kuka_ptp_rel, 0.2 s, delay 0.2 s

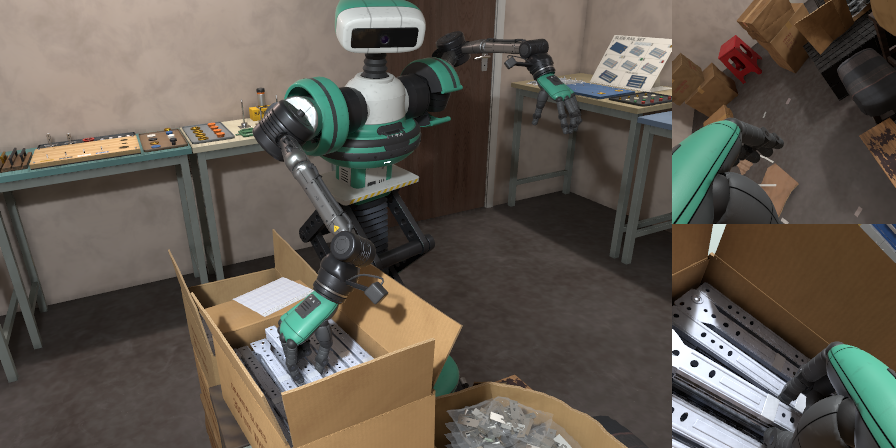R joints -66 134 30 56 91 -69 108, 547 -588 887, 0 0 -100, -14 -99 0, 10, tips 14 29 124, 16 63 126, 7 45 63, -10 43 56, -22 42 51. L joints 73 130 -53 134 113 -56 0, 321 397 1088, -1 0 -100, -98 17 1, 96, tips 15 12 123, 21 -106 124, 4 -106 125, -13 -107 122, -28 -104 102. Torso joints 257. Base. Camera 1198 -975 1483, -75 53 -40, 60 80 -5

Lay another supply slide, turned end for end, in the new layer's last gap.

R: PTP_REL {A1 0.42, A2 1.51, A3 -2.91, A4 -0.82, A5 3.18, A6 0.65, A7 0.32}
R: GRIP(0.0)
R: SET_thumb({thumb_x -0.5, thumb_y -1.1, thumb_z 1.1})
R: SET_index({index_x 0.1, index_y 1.0, index_z 0.4})
L: PTP_REL {A1 0.05, A2 0.07, A3 0.02, A4 0.08, A5 0.03, A6 -0.01, A7 0.01}
